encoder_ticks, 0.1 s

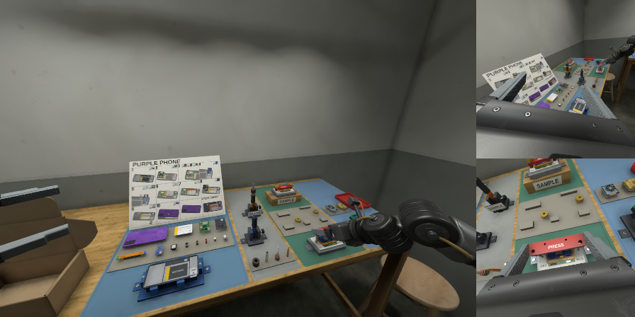R joints -24 74 44 133 -72 -30 -60, 455 -531 75, 77 -11 -63, -14 -99 0, 103. L joints 57 53 -16 120 -53 10 -108, 534 204 309, 46 -88 -7, -84 -41 -35, 110. Torso joints 589. Base. Camera 137 -36 509, 88 -36 -31, -38 -92 0
1780,2891,2544,3560,1232,1711,1369,103,2695,2651,1868,3418,1446,2161,821,110,589,0,0,2048

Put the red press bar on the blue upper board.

1779,2892,2544,3560,1233,1710,1370,93,2694,2651,1869,3418,1446,2161,820,110,589,0,0,2048
